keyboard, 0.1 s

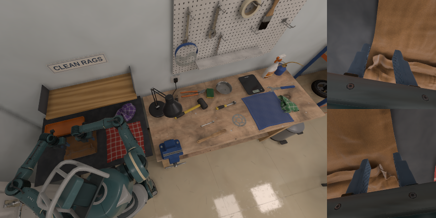R -636 1163 358, -1 100 0, 97 1 25, 40. L -828 1163 312, -1 100 0, 97 1 25, 40. Base. Camera 1218, -4 88 47, 100 4 0

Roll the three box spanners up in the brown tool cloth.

R> a2 f3 w11 i2 x6 L> a2 f4 w11 i2 x3
